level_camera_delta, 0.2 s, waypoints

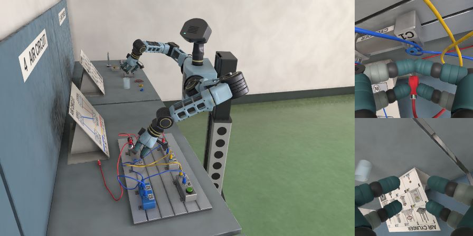R -321 543 1744, -43 87 24, -49 0 -87, 29, tips 19 -23 109, 19 23 109, -19 23 109, -19 -23 109. L -151 658 946, -54 84 6, -10 0 -99, 0, tips 19 5 107, 19 -5 106, -19 -11 107, -19 11 107. Base. Camera 1586, 2 45 89, 100 -4 0

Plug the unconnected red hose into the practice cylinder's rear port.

R500500500500500500499t500500500i500500500m500500500r500500500 L501520504500499500500t500493495i500510491m500512491r500488491 B500500500
